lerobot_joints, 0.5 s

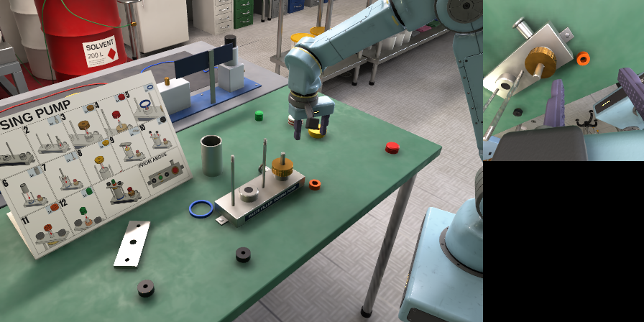R joints -5 21 -6 107 -13 60 23, 520 -3 147, 0 0 -100, -67 -74 0, 61. Torso joints 515. Base. Camera 241 816 693, 38 -71 -59, -88 -48 0
{"j1.pos": -4.5, "j2.pos": 21.3, "j3.pos": -6.3, "j4.pos": 107.5, "j5.pos": -12.9, "j6.pos": 60.0, "j7.pos": 22.8, "grip.pos": 84, "t1.pos": 515.3, "forward.pos": 0.0, "left.pos": 0.0, "turn_left.pos": 0.0}

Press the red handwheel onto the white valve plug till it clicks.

{"j1.pos": 10.2, "j2.pos": 17.0, "j3.pos": -6.9, "j4.pos": 122.8, "j5.pos": -8.9, "j6.pos": 47.5, "j7.pos": 0.7, "grip.pos": 80, "t1.pos": 515.3, "forward.pos": 0.0, "left.pos": 0.0, "turn_left.pos": 0.0}
